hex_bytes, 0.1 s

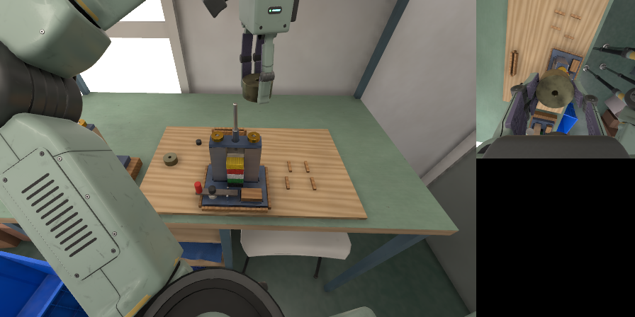R 36 174 351, 0 100 0, 25 0 -97, 54. Base. Head -17 47. Camera 455, 0 73 68, 100 0 0

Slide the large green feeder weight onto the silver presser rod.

76B80F80B7F57FF78CA04800800800800800
